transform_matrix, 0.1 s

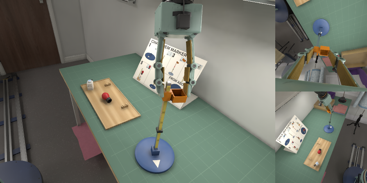R 769 -469 343, -22 -42 -88, 89 -46 0, 69. Camera 431 -754 640, 46 66 -60, 84 -54 6
matrix: 0.399 0.890 -0.219 0.769 0.785 -0.455 -0.420 -0.469 -0.473 -0.004 -0.881 0.343; gripper: 0.069

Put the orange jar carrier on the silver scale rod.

matrix: 0.400 0.892 -0.210 0.769 0.788 -0.452 -0.419 -0.469 -0.469 0.002 -0.883 0.298; gripper: 0.059
